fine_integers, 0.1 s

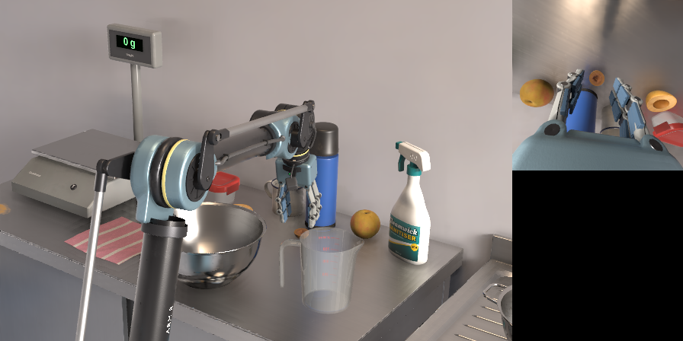R 993 155 73, 22 5 -97, -23 97 0, 58. Camera -567 -856 907, 75 55 -36, 59 -81 1
99321,15493,7311,-3373,28955,376,5809

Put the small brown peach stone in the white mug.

99981,15555,4867,-3372,28959,378,5810
